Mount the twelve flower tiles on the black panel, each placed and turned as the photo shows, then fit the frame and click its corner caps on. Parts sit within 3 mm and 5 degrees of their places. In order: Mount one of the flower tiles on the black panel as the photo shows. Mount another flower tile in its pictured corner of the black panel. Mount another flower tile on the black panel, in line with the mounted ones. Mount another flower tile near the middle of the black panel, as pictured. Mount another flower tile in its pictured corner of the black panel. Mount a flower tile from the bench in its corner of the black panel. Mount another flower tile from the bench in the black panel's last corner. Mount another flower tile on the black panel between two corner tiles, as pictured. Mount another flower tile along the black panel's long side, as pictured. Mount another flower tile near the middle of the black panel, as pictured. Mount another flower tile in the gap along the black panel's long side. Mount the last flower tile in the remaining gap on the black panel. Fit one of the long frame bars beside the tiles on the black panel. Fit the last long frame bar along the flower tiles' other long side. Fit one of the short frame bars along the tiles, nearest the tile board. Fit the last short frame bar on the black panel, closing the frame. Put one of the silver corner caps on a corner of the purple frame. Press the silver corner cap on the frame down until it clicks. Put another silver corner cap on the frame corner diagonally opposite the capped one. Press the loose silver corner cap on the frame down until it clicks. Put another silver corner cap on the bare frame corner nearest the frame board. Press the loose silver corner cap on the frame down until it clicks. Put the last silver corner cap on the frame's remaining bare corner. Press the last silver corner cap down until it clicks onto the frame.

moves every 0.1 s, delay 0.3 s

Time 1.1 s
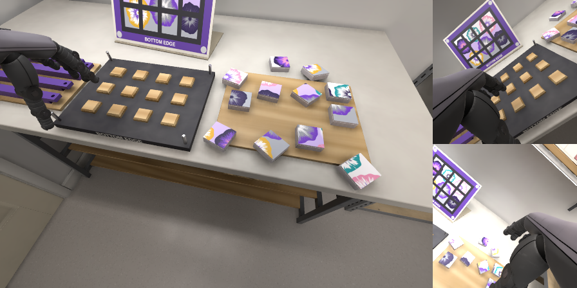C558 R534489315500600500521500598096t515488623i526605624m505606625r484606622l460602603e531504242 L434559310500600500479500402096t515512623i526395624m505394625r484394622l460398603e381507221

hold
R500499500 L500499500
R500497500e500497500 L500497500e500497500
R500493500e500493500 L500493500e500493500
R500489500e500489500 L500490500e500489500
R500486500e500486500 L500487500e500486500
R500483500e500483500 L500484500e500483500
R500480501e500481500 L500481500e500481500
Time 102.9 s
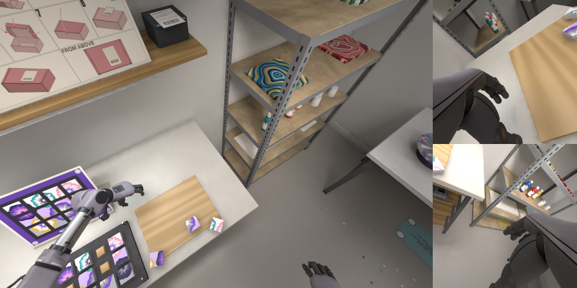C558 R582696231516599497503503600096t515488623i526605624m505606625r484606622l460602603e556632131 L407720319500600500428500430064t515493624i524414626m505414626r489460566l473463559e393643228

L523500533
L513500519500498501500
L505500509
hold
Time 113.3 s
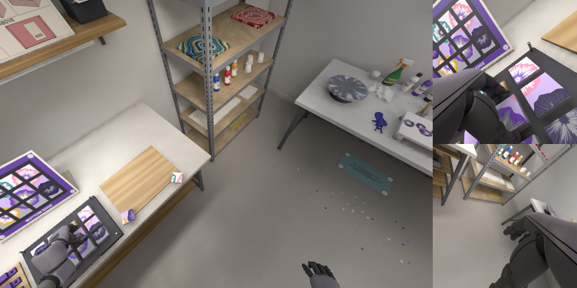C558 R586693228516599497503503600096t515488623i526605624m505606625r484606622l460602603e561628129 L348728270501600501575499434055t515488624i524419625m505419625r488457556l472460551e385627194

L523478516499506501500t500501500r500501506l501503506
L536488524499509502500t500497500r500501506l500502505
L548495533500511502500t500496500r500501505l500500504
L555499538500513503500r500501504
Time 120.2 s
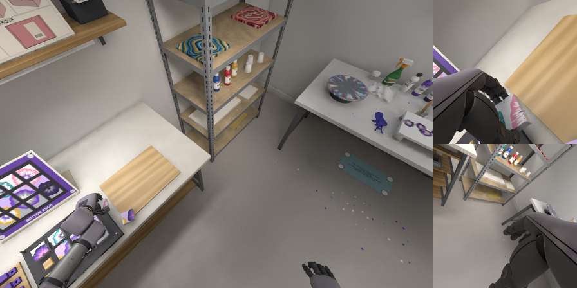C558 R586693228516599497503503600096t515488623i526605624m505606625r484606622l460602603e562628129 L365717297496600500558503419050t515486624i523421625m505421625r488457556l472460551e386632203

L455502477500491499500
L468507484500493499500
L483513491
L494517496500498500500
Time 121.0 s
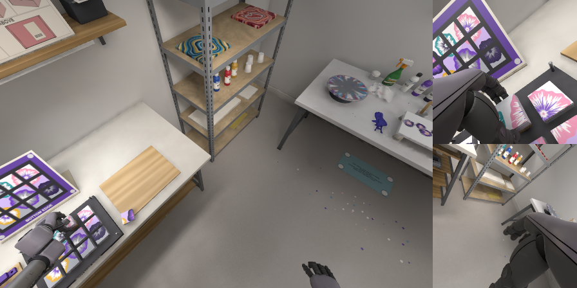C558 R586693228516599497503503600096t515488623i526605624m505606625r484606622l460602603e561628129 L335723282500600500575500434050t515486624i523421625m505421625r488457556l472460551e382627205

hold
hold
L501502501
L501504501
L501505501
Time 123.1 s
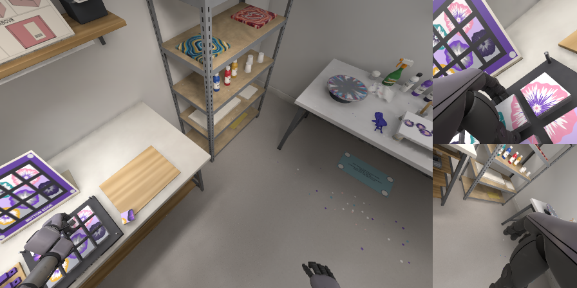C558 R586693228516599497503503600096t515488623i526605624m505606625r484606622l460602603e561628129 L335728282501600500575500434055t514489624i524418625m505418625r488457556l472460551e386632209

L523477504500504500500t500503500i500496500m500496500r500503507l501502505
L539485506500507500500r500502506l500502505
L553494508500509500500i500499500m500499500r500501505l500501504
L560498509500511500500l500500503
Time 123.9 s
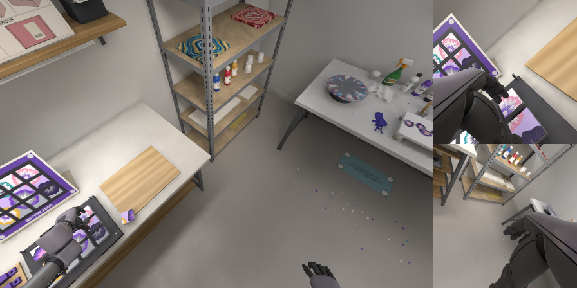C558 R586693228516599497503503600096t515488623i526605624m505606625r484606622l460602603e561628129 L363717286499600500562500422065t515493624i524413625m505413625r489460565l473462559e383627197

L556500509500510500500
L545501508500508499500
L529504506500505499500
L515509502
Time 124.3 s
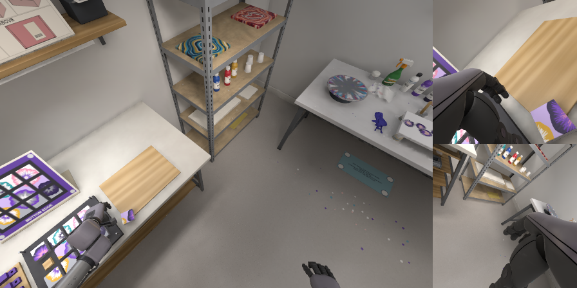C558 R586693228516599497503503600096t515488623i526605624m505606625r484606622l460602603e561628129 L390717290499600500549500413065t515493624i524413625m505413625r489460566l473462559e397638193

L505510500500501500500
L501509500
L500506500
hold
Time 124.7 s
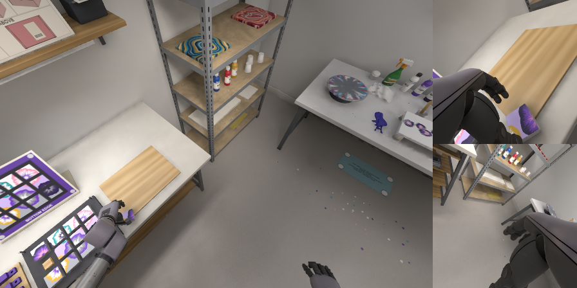C558 R586693228516599497503503600096t515488623i526605624m505606625r484606622l460602603e561628129 L398720292500600500544500410065t515493624i524413625m505413625r489460566l473462560e405643193

hold
L499510500
L499519500
L499522500
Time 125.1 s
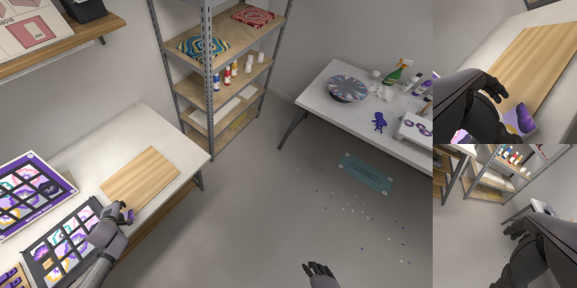C558 R586693228516599497503503600096t515488623i526605624m505606625r484606622l460602603e561628129 L398721292500600500544500410065t515493624i524413625m505413625r489460566l473462560e406643194

L499518500t500499500i500502500m500502500
L500513499t500495500i500505500m500505500
L500508499t500492500
L500504500t500496500i500505500m500505500
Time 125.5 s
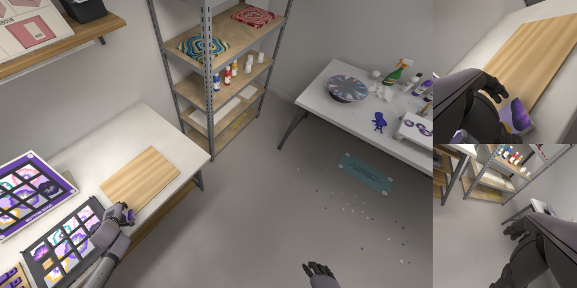C558 R586693228516599497503503600096t515488623i526605624m505606625r484606622l460602603e561628129 L397729292500600500544500410065t515493624i524414625m505414625r489460566l473462560e410646196

Lt500496500i500505500m500505500
Lt500496500i500505500m500505500
Lt501495500i500502500m500502500
Lt501481497i499507499m500507498r500500498l500500498
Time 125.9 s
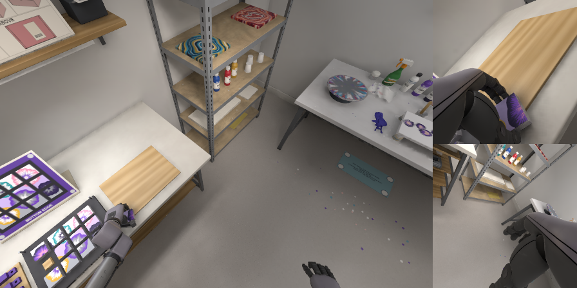C558 R586693228516599497503503600096t515488623i526605624m505606625r484606622l460602603e561628129 L398732292500600500544500410053t515488625i524419625m505419625r489460566l473462560e411646197

Lt502469493i499513498m500513496r500500497
L500499500t502469493i499514498m500514496l500500497
L500493500t502472494i499516498m500515497r500500497
L499485500500499500500t503475495i499514498m500514497r500500497l500500498
L496476498500497500500t503478496i499512498m500512497l500500498
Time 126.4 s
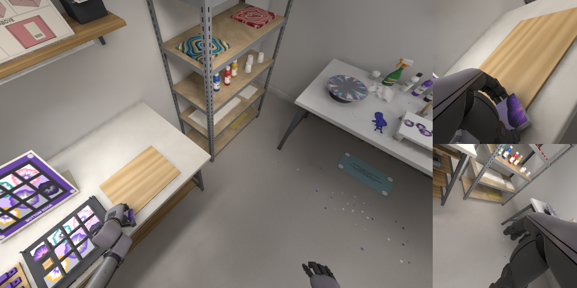C558 R586693228516599497503503600096t515488623i526605624m505606625r484606622l460602603e561628129 L398732292500600500544500410049t514485624i523421625m505421625r489460564l473462558e411646197

L492470495500494500500t502481497i499510499m500510498r500500497l500500498
L481472487500486500500t502484498i499509499m500509498l500500498
L469481479500477500500t501486498i499508499m500508498r500499497l500499498
L458490472499468500500t501487498i499507499m500507498l500499498
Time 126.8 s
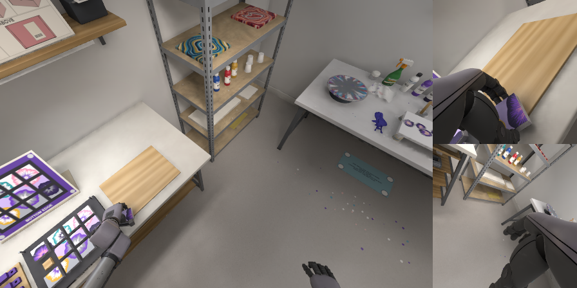C558 R586693228516599497503503600096t515488623i526605624m505606625r484606622l460602603e561628129 L397724291500600500547500412049t515485624i523421625m505421625r489460561l473462555e405643194

L451497468500462500500r500499498l500499498
L448500466500460500500t501486498m500507499r500499498l500499498
L446501464499459500500t501483498i499508499m500508499
L448500466499460501500t502481497i499509499r500499499l500499499
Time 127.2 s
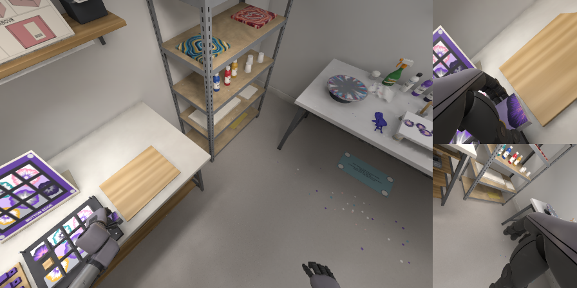C558 R586693228516599497503503600096t515488623i526605624m505606625r484606622l460602603e562628129 L383717282500600500576500435050t515487624i523421625m505421625r488459558l473461553e395635190

L447500466499459501500m500509498r500499500
L447501465499459501500r500499500
L446500464499459500500t502483498
L447500465500460500500t501483498m500508498
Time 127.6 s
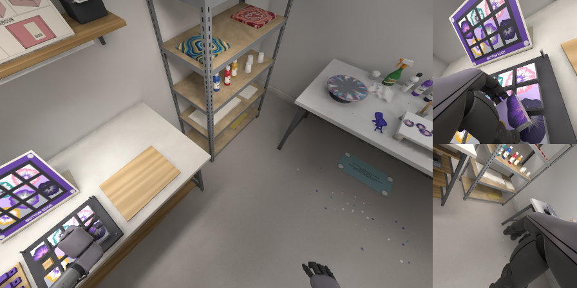C558 R586693228516599497503503600096t515488623i526605624m505606625r484606622l460602603e562628129 L361717267500600500599500488050t515486624i523421625m505421625r488458556l472460551e385628193

L447500466500460500500
L455502470499465500500i499508499
L465504477499472500500t501483498
L479510485499482500500
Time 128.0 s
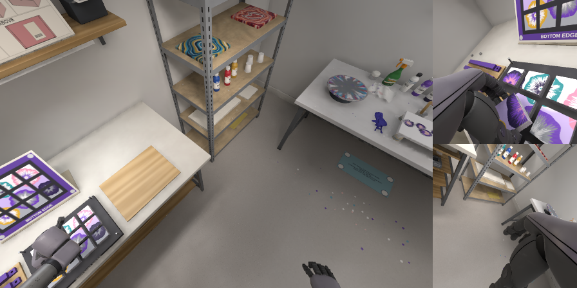C558 R586693228516599497503503600096t515488623i526605624m505606625r484606622l460602603e561628129 L338717252500600500589499546050t515486624i523421625m505421625r488457556l472460551e376619200

L489515493499491500500
L497516497
L500513499
L500507500500500501500
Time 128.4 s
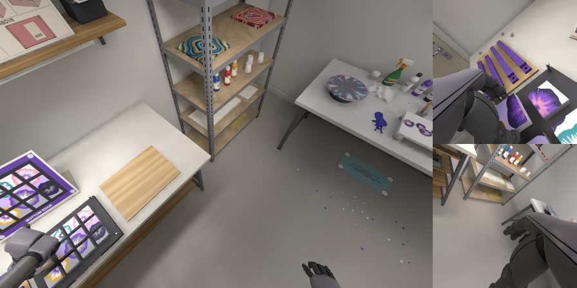C558 R586693228516599497503503600096t515488623i526605624m505606625r484606622l460602603e561628129 L325720244501600500567500574050t515486624i523421625m505421625r488457556l472460551e378623207

hold
L500500500
hold
hold
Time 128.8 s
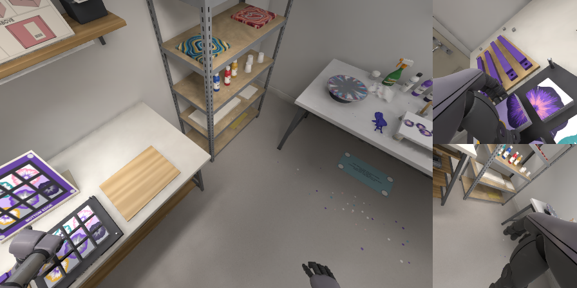C558 R586693228516599497503503600096t515488623i526605624m505606625r484606622l460602603e561628129 L325724243500600499566500575050t514486624i523421625m505421625r488457556l472460551e381627209

L501502500
L501504500
L502505500
L501505500
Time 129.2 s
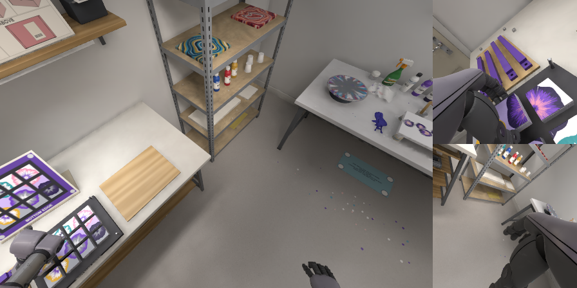C558 R586693228516599497503503600096t515488623i526605624m505606625r484606622l460602603e561628129 L325724243500600499566500575050t514486624i523421625m505421625r488457556l472460551e381627209

L500505500500501500500
L500506500
L500505500
L500505500t502486498i500507499m500507498
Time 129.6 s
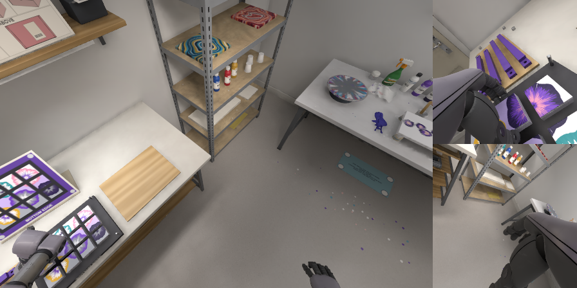C558 R586693228516599497503503600096t515488623i526605624m505606625r484606622l460602603e561628129 L325727243500600499566500575050t514486624i523421625m505421625r488457556l472460551e383629210

L500504500t501494500i500503500m500503500
L500503500t499500500i500499500m500499500
Lt499500500
Lt500501500i500499500m500499500
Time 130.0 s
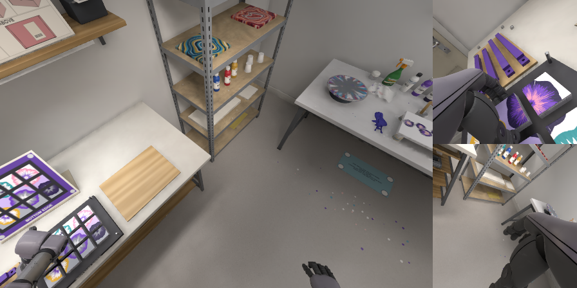C558 R586693228516599497503503600096t515488623i526605624m505606625r484606622l460602603e561628129 L325729243500600500567500574050t515487624i523422625m505422625r488457556l472460551e385631212

Lt500501500i500499500m500499500
Lt500502500i500498500m500498500
L500499500
L500494500t500502500
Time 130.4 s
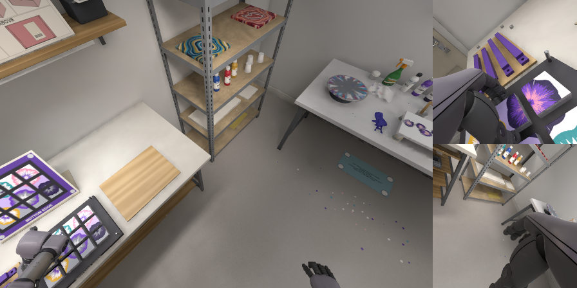C558 R586693228516599497503503600096t515488623i526605624m505606625r484606622l460602603e561628129 L325729243500600500567500574053t514488624i524420625m505420625r488457556l472460551e385631212

L500487500t501500500i500501500m500501500r500502508l501502506
L501478501500503500500i500505500m500505500r500503510l501502509
L505473503500508500500i499508500m500509500
L514476507500519500500i500505500m500505500
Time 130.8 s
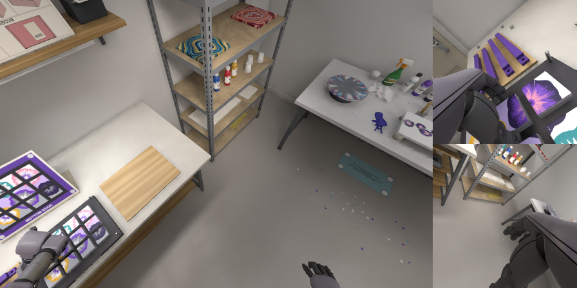C558 R586693228516599497503503600096t515488623i526605624m505606625r484606622l460602603e561628129 L325728243500600499567500574056t515489624i524418625m505418625r488457556l472460551e383629210

L524485511500531499500i500505500m500505500l500500501
L533493514500542499500t500497500i500501500m500501500
L537498517500549499500t500486499i500506499m500506498r500500499l500500498
L540500518501552499500t500498500i500502500m500502500r500500501l500500499
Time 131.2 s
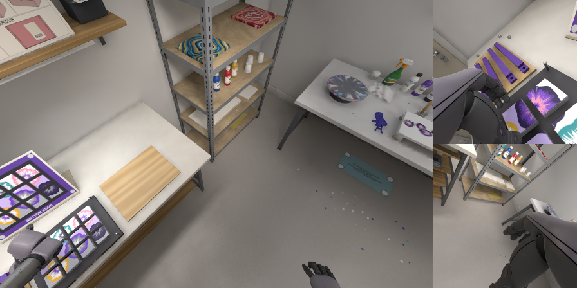C558 R586693228516599497503503600096t515488623i526605624m505606625r484606622l460602603e561628129 L329718245499600499580501560048t515489624i523425625m505425625r489460566l473462560e375617200

L541501518501554500500t500497500i500502500m500502500l500501500
L538501517501551500500t500498500r500500501l500500501
L534501516501546499500t500493499i500502499m500502499
L526500512501535499500t501482497i499508499m500508498r500500497l500499498
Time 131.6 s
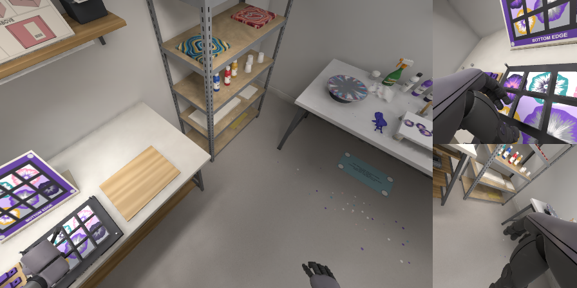C558 R586693228516599497503503600096t515488623i526605624m505606625r484606622l460602603e561628129 L345716252500600499600500492037t515482624i523429625m505429625r489460566l473462559e376614187

L517500508500523499500t500499500i500500501m500499500r500500499l500500501
L509501504500512500500t499502501i500498501l500500501
Lr500500501l500500501
Lr500500501
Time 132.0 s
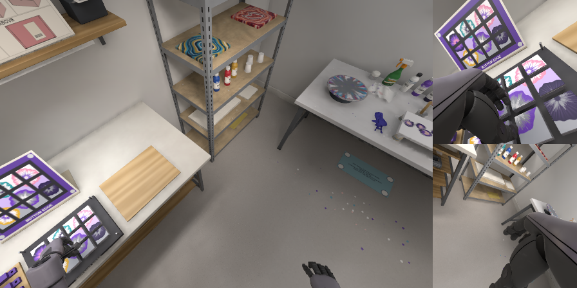C558 R586693228516599497503503600096t515488623i526605624m505606625r484606622l460602603e561628129 L358716258500600500579500438023t516472623i522433625m505433624r489460565l473462558e376612183

Lt500501500
hold
B498503500
B493509500
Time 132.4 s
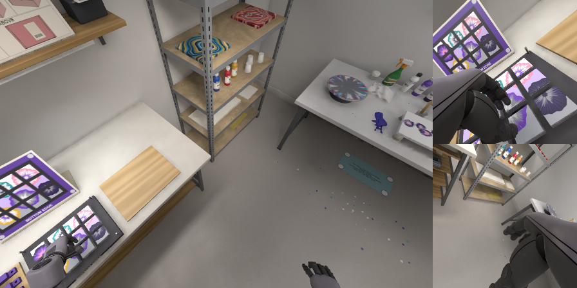C558 R586693228516599497503503600096t515488623i526605624m505606625r484606622l460602603e561628129 L359717259500600500574500433033t515477624i523429626m505429625r489460566l473462560e377612183

B487517500
B481524500
B475531500
B469538500
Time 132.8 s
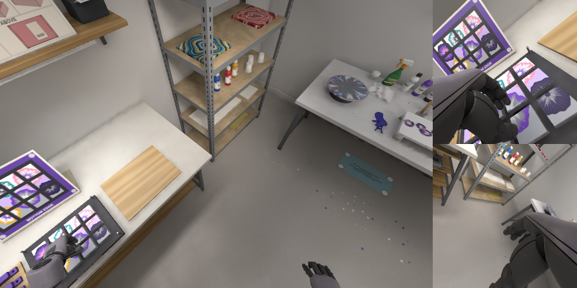C558 R577692230516599497503503600096t515488623i526605624m505606625r484606622l460602603e553627130 L350716261500600500574500433033t515477624i523429626m505429625r489460566l473462560e368611185

B465543500
B462547500
B459551500
B457553500
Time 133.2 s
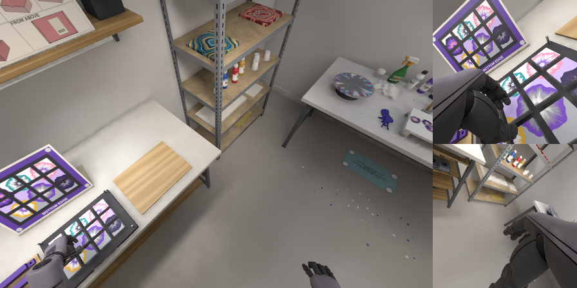C558 R577692229516599497502503600096t515488623i526605624m505606625r484606622l460602603e553627129 L350716258500600500575500434033t515477624i523429626m505429625r489460566l473462560e368612183

B456555500
B455556500
B456555500
B458552500
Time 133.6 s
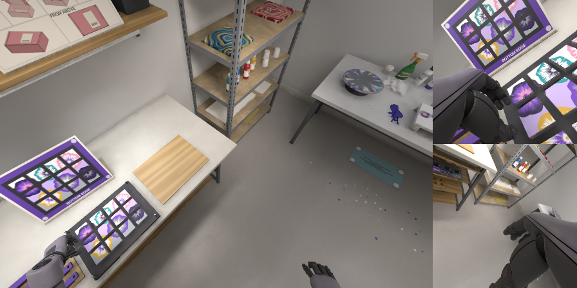C558 R573696224516599497502503600096t515488623i526605624m505606625r484606622l460602603e549632124 L346720253500600500575500433033t515477624i523429626m505429625r489460566l473462560e364616178

B460550499
B463546499
B467540500
B472535500
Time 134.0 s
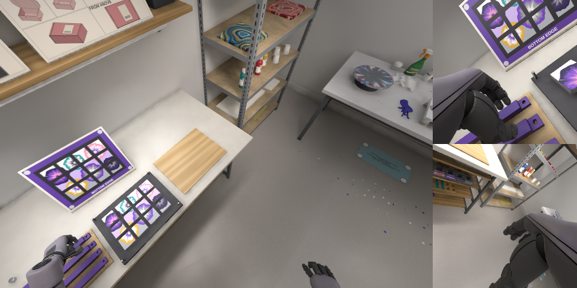C558 R574694226516599497502503600096t515488623i526605624m505606625r484606622l460602603e550629126 L347718255500600500575500434033t515477624i523429626m505429625r489460566l473462560e365613180

B477529500
B483521500
B489514500
B495506500
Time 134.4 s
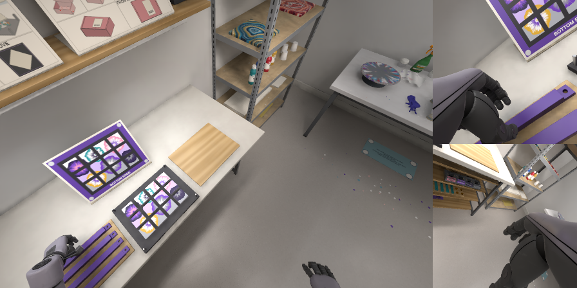C556 R576691231516599497503503600096t515488623i526605624m505606625r484606622l460602603e551626132 L350714263499600500574500433033t515477624i523429626m505429625r489460566l473462560e367610188

hold
hold
hold
hold
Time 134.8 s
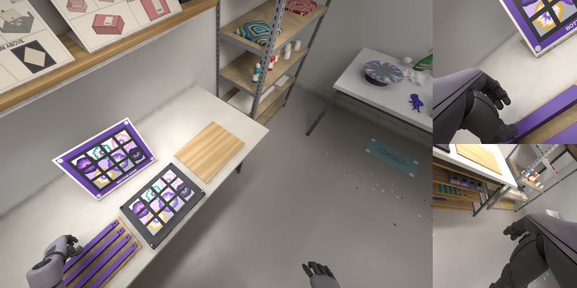C557 R581691232516599497502503600096t515488623i526605624m505606625r484606622l460602603e557626132 L353715260500600500575500434033t515477624i523429626m505429625r489460566l473462560e372610185

hold
L497510495
L494520489
L495525488
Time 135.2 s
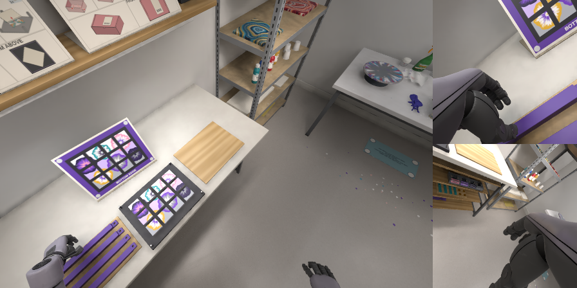C557 R580691232516599497502503600096t515488623i526605624m505606625r484606622l460602603e557626132 L353715260500600500575500434033t515477624i523429626m505429625r489460566l473462560e371610185

L496524492
L499520496
L500517498t500498500i500503500m500501500
L500513500t500495500i499506500m500504500
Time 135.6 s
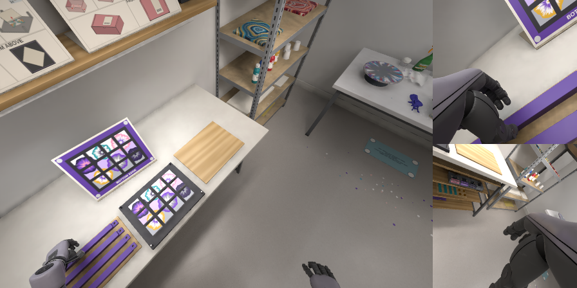C557 R580691232516599497502503600096t515488623i526605624m505606625r484606622l460602603e557626132 L351724256500600500575500434033t515477624i523429626m505429625r489460566l473462559e378618183

L500509501t500491500i499509500m500508500
Lt500489500i499506500m500510500
Lt500496500i499506499m500507500
L499500499t500499499i500503499m500499500
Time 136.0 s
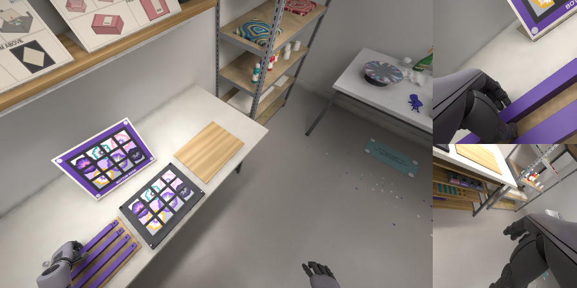C557 R580691232516599497502503600096t515488623i526605624m505606625r484606622l460602603e557626132 L351730256500600500575500434025t515473624i522435626m505432625r489460566l473462559e382624185

Lt502487495i499509497m500504497r500500499l500500499
Lt503474490i499514495m500510495r500500497l500500497
Lt504466486i499518494m500515494
Lm500514494r500500497
